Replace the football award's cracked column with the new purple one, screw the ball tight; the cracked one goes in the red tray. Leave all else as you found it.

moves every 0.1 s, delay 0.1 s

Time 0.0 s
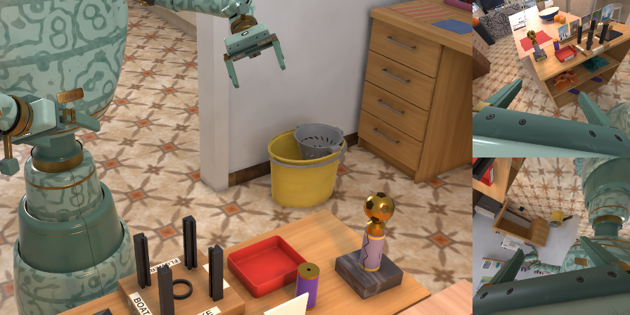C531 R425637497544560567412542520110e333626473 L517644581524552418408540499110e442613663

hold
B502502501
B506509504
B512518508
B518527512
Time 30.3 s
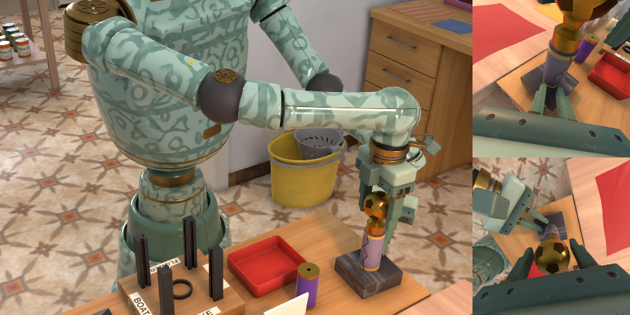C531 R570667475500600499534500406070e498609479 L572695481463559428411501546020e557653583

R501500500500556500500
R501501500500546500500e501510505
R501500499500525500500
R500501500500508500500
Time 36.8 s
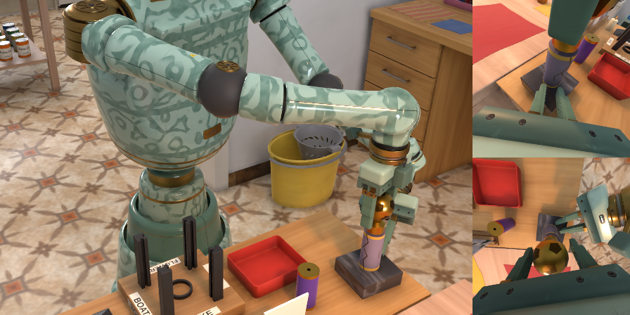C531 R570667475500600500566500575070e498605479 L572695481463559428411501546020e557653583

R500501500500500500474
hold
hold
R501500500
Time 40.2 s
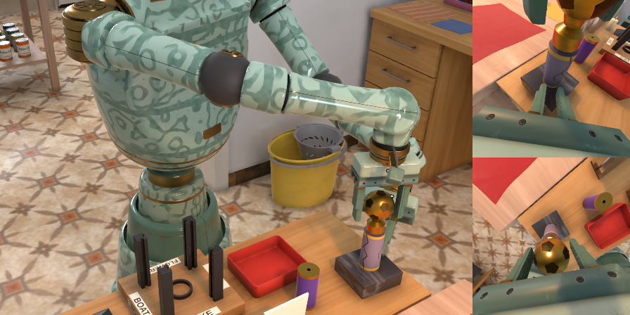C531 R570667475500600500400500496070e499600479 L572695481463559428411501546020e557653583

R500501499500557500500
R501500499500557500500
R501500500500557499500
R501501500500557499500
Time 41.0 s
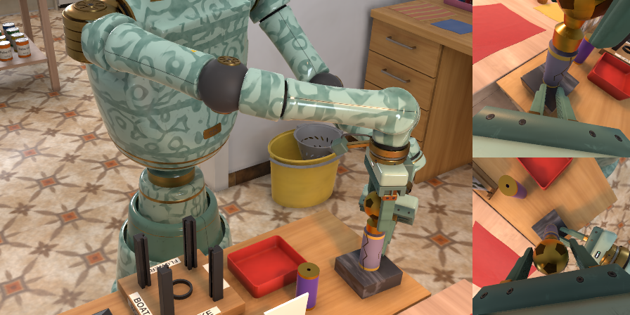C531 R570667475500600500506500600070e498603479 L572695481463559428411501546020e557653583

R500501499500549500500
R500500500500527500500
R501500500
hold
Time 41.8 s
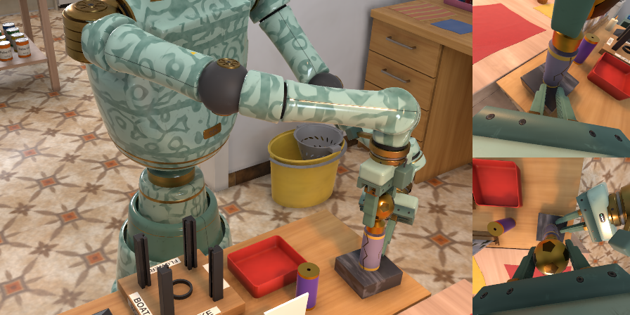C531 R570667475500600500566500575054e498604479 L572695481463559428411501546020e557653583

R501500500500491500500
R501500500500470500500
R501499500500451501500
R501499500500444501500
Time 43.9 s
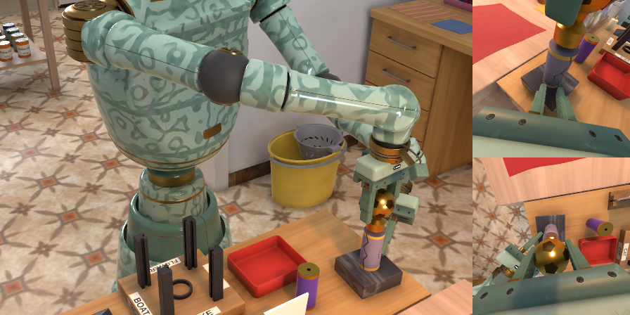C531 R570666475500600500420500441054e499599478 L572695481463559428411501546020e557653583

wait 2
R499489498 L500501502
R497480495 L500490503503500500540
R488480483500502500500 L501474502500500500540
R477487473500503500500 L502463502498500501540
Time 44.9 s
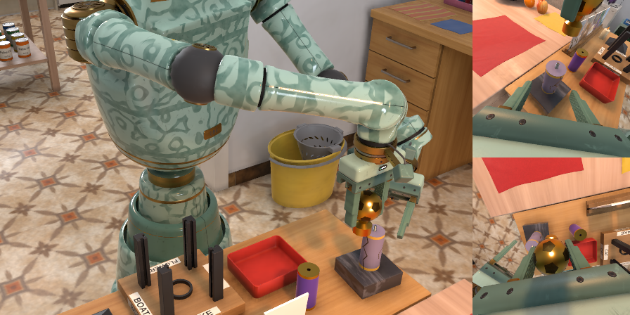C531 R559658460501600499416500446054e487592465 L574681482463558428411500545075e561652587

R468498461500505501500
R468498461500505500500e473501482
R468498461500505500500e473503484
R469498461500505500500
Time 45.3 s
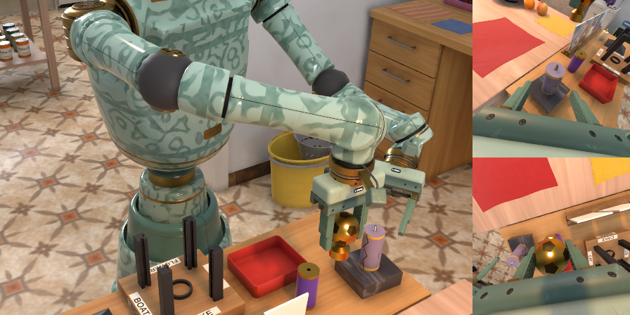C531 R546657443500600500412500452054e475591456 L574680482463558427411500545075e561652587

R470498461500504500500
R471498464500504500500
R476498472500504501500
R484498480
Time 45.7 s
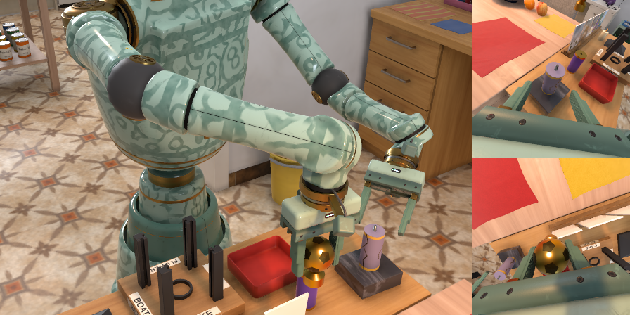C531 R533657426501600500409501457054e465592451 L574681482463558427411500546075e561652587

R492498490500501500500
hold
hold
hold
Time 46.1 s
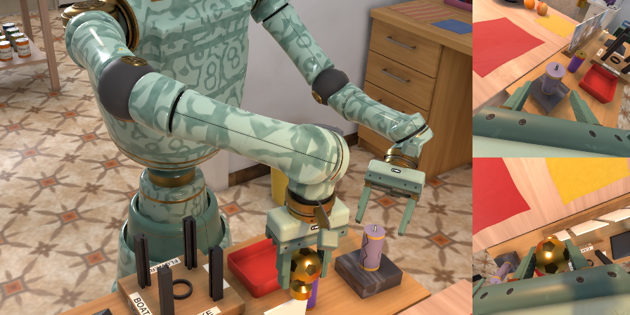C531 R529656421500600500408500460054e463592451 L574681482463558427411500546075e561652587

hold
hold
L495503492
L490506483
L487508477
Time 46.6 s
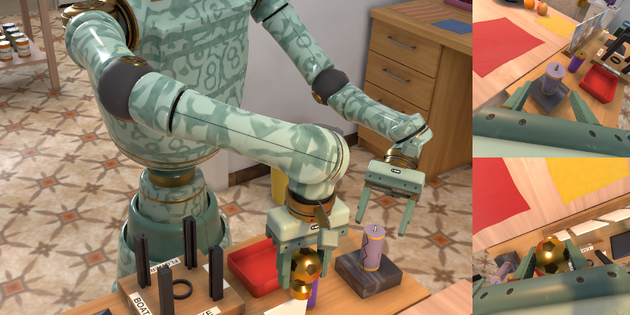C531 R529656421500600500408500460054e463592451 L573681481463558427411500546075e561652586

L487508476
L488507479500500500500
L490506484
L494502491
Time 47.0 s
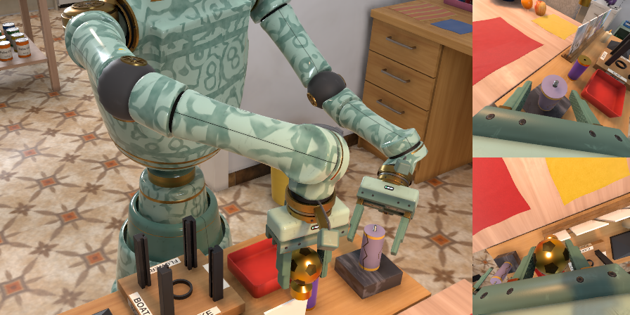C531 R529656421500600500408500460054e463592451 L568685472462558428411500546075e557649577

L498500497
hold
L500500501500500500460
L500500501500500500460
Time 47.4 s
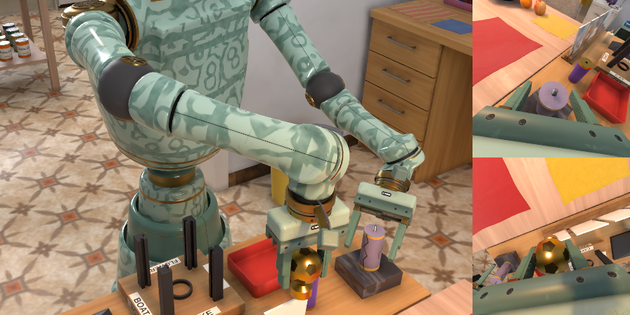C531 R529656421500600500408500460054e463592451 L567685469462558428411500546075e556648574

L500500501500500500460
L500499500500500500486
hold
hold
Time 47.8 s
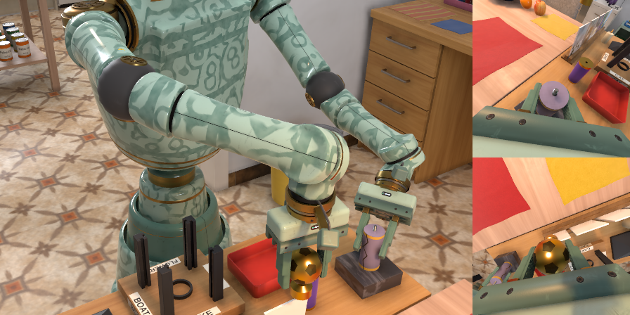C531 R529656421500600500408500460054e463592451 L567685469462558428411500546039e556648574

hold
hold
L500498501
hold
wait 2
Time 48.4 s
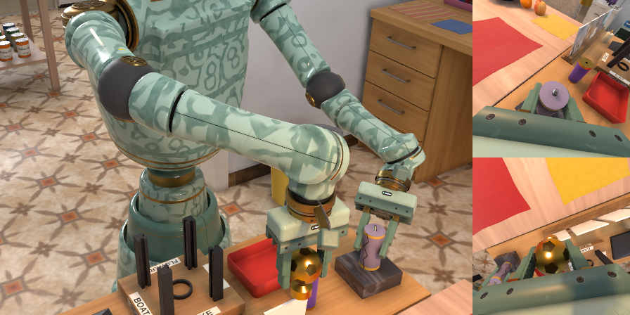C531 R529656421500600500408500460054e463592451 L567685469462558428411500546039e556648574

L499486501
L499473501
L499464501
L500461501
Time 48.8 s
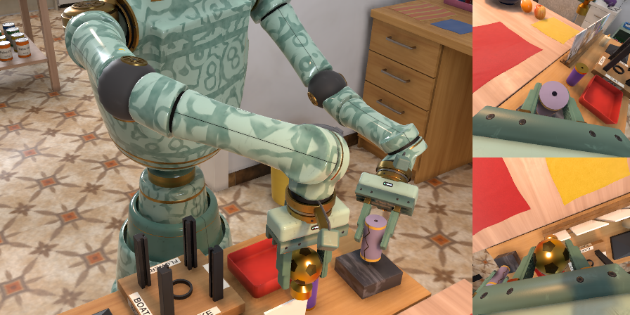C531 R529656421500600500408500460054e463592451 L567678469463558428411500546039e557648576

L500460500
L498461501
L493464501500502500500
L485472502500503500500
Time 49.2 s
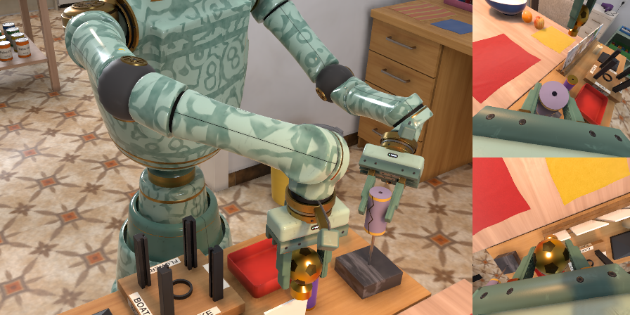C531 R529656421500600500408500460054e463592451 L566662469463558428411500546039e562645576

L470492503500506500500
L457513505500509500500
L450524505499510501500
L448525505499511501500
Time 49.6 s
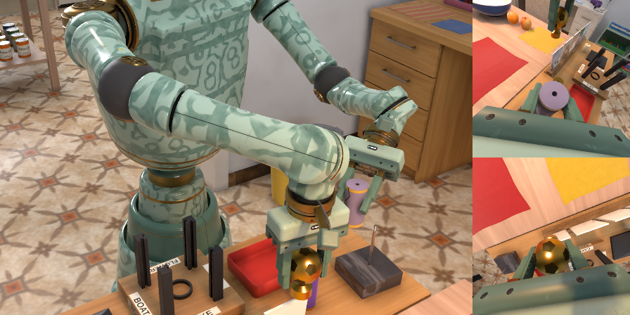C531 R529656421500600500408500460054e463592451 L553661470456558432416500554039e561646577

L448525506500511500500e478518500
L449525506500510500500
L449525506500510500500
L451524506500510500500
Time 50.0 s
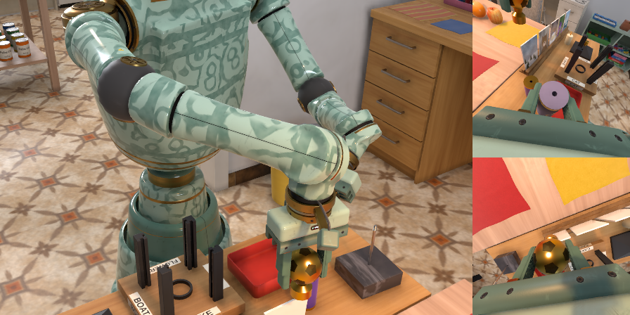C531 R529656421500600500408500460054e463592450 L531672472446558439425500566039e552653577

L462519505500508500500
L473512503500506500500
L486506502
hold
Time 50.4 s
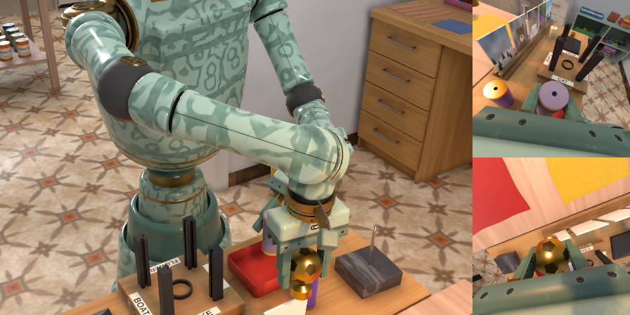C531 R529656421500600500408500460054e463592450 L516680474440558445433500574039e545657576

L500500501
hold
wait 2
L500510501
L500521501
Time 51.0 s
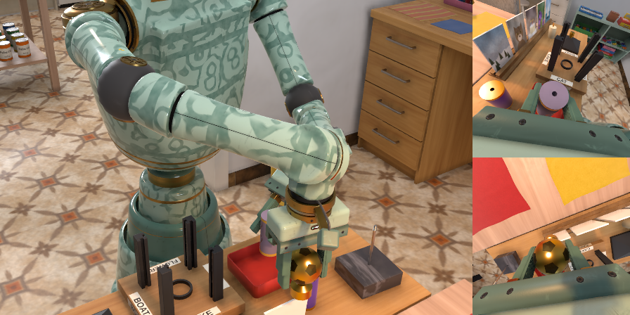C531 R529656421500600500408500460054e463592450 L516680474440558445433500574039e544657576

L499525500
L500523500
L500519501
L500514501
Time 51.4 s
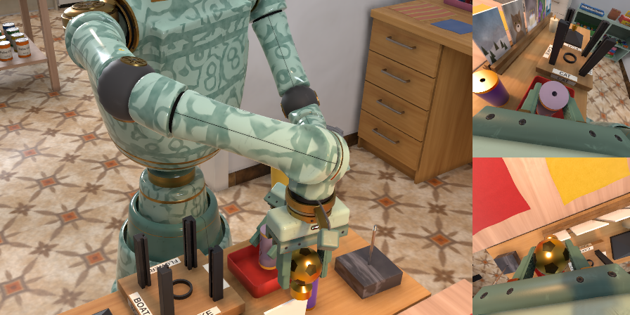C531 R529656421500600500408500460054e463592450 L516689474439558445433500574039e542659576

hold
L500501500
hold
hold
L500499501500500500536
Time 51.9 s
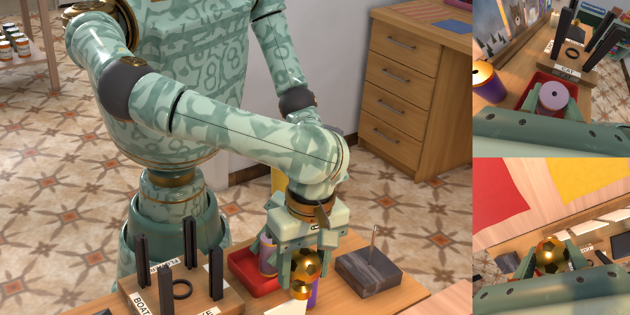C531 R529656421500600500408500460054e463592450 L516693474439558445433500574039e541659576

hold
hold
L499500500
L501499501
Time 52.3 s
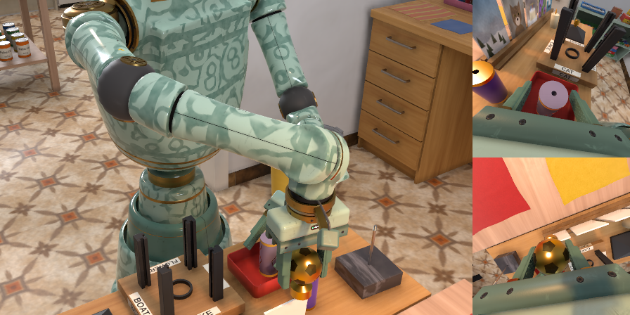C531 R529656421500600500408500460054e463592450 L516693474439558445433500574075e541659576

L509491508500499500500
L518482516500498500500
R500499501 L528474521499496500500
L535468522499494501500
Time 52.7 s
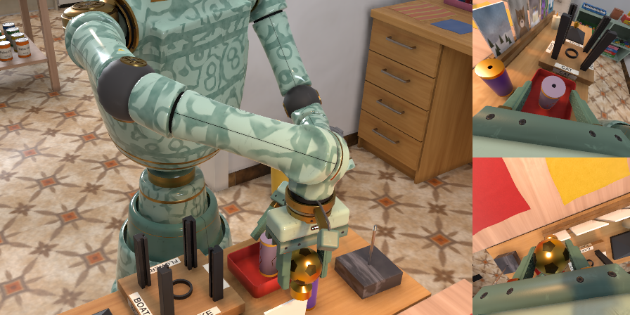C531 R529656421500600500408500460054e463592450 L521688478441558444431500572075e544660580

L539465518499491501500
L540467510499489501500e518496516
L532480493499487501500
L521497475499487501500
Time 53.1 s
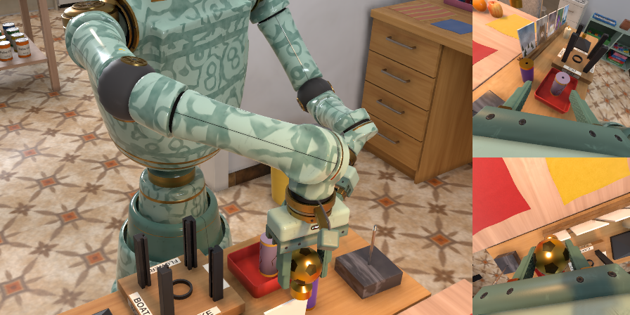C531 R529656421500600500408500460054e463592450 L537675484449556435421500562075e553659590

L508514461499488501500
L499524456499489501500
L496522462499491500500
L496516473499494500500
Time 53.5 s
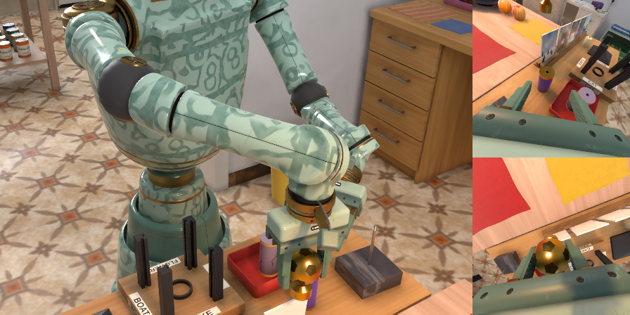C531 R529657421500600500408500460054e463592450 L540681468459555427412499548075e548658581

L497509486
hold
L500500500500499499500
hold
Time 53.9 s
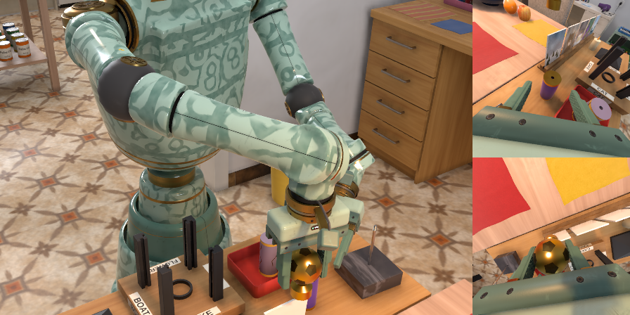C531 R529656421500600500408500460054e463592451 L540684463462554425411500545075e544657575

hold
L495505492
L491512483
L489515478500500500500
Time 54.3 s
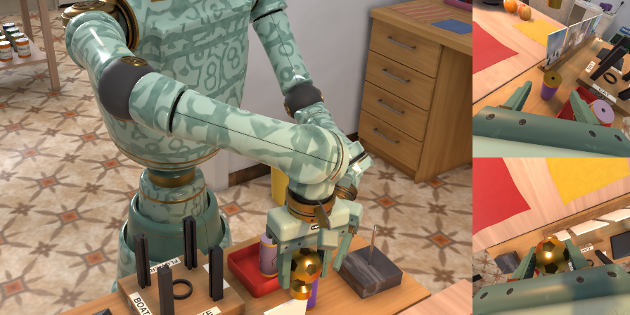C531 R529656421500600500408500460054e463592451 L539686461463554425411500545075e544656574

L489516478
L490514480
L491511484
L495506491
